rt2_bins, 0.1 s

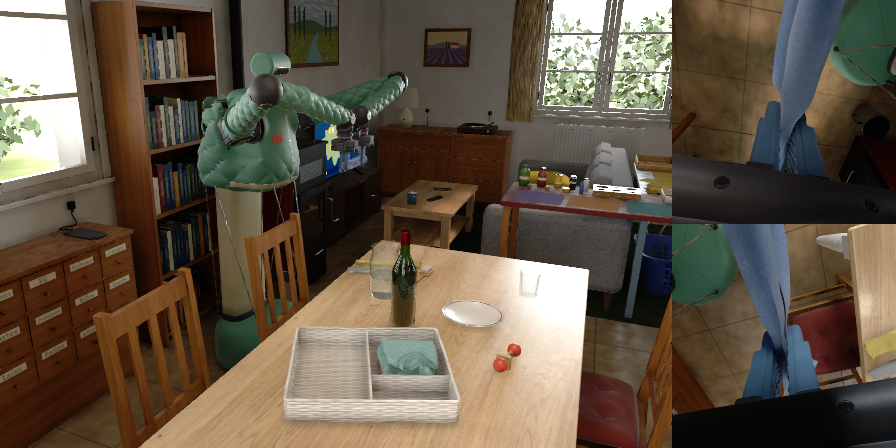R 529 -68 322, 0 0 -100, 100 5 0, 8. L 521 92 322, 0 0 -100, -100 -5 0, 8. Base. Camera 1706 -2152 811, -48 82 -30, 86 51 0

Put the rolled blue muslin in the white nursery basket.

0 128 129 128 128 128 128 254 128 129 128 128 128 128 252 128 123 128
